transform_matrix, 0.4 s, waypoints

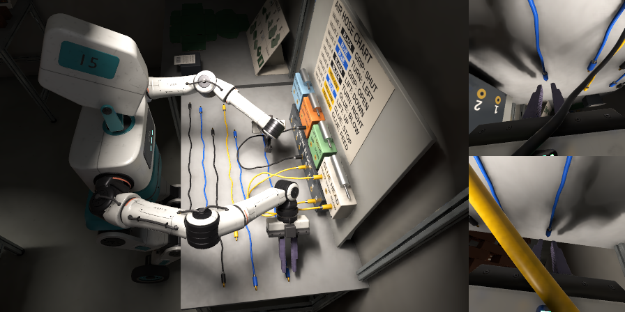R 575 -418 53, -1 -71 -71, 100 -1 0, 22. L 585 200 53, 1 71 -71, -100 2 0, 22. Base. Camera 374 -655 1037, 6 58 -82, 100 -10 0
right matrix: 0.009 1.000 -0.008 0.575 0.705 -0.012 -0.709 -0.418 -0.709 0.000 -0.705 0.053; gripper: 0.022
left matrix: -0.013 -1.000 0.010 0.585 -0.706 0.016 0.708 0.200 -0.708 0.002 -0.706 0.053; gripper: 0.022
base: 0.000 0.000 0.000

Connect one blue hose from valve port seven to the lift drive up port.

right matrix: 0.009 1.000 -0.009 0.576 0.705 -0.013 -0.709 -0.416 -0.709 0.000 -0.705 0.016
left matrix: -0.013 -1.000 0.011 0.586 -0.705 0.017 0.709 0.199 -0.709 0.001 -0.706 0.015
